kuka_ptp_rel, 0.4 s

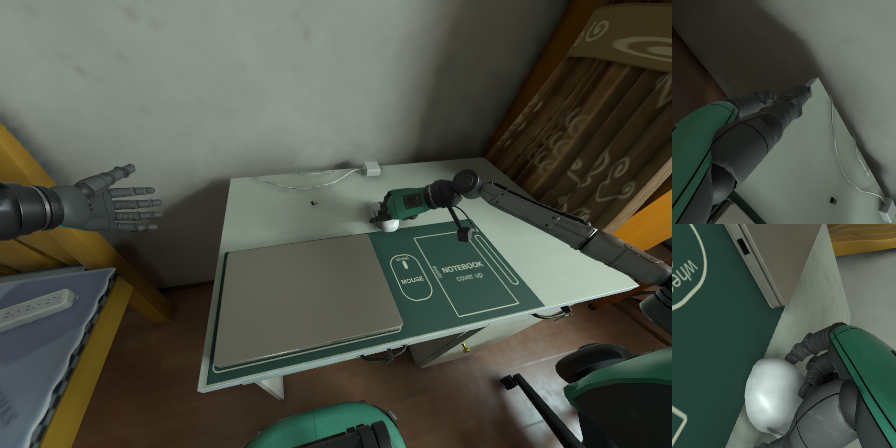R joints 50 66 -49 93 106 -47 -94, 570 -284 768, 50 1 -87, 2 100 3, 58, tips 15 -3 124, 15 96 125, 6 44 74, -10 40 66, -21 39 60. L joints 23 55 -4 119 66 -60 114, 568 218 941, 41 -88 -25, -60 -47 65, 34, tips 69 -88 87, 32 -133 108, 6 -141 114, -21 -133 109, -46 -112 94. Torso joints 178. Base. Head -13 36. Camera 175 -20 1221, 65 -18 -73, -22 -97 5

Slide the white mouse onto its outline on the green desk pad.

R: PTP_REL {A1 -0.22, A2 -0.35, A3 -0.07, A4 -0.45, A5 -0.02, A6 0.16, A7 -0.41}
R: GRIP(57.4)
L: PTP_REL {A1 0.09, A2 -0.04, A3 -0.08, A4 -0.07, A5 -0.02, A6 -0.02, A7 -0.02}
